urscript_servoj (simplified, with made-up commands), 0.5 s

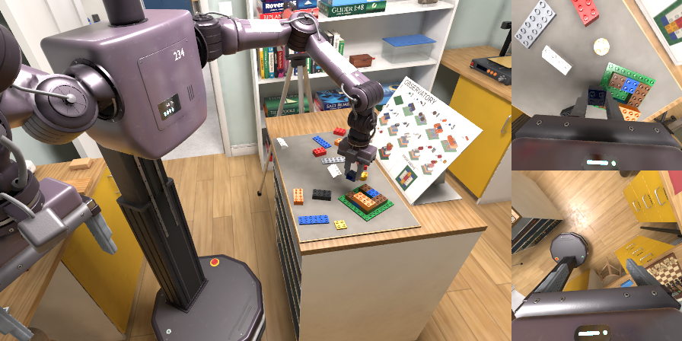R joints 29 137 -17 129 -77 43 115, 284 -418 1248, 0 0 -100, 0 -100 0, 110. L joints 84 50 -114 79 -62 2 13, 509 339 905, 0 0 -100, 96 -29 0, 31. Torso joints 851. Base. Camera 595 -483 1557, -39 68 -62, 90 44 -8
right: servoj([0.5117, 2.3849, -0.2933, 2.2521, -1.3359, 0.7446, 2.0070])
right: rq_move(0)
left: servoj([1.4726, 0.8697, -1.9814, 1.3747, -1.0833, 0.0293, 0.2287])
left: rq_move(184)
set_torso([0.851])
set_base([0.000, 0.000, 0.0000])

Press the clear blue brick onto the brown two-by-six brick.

right: servoj([0.5178, 2.3867, -0.2954, 2.2554, -1.3372, 0.7465, 2.0062])
left: servoj([1.4425, 0.5095, -2.0079, 0.9395, -1.0876, 0.1864, -0.0472])
left: rq_move(217)
set_base([0.000, 0.000, -0.0001])
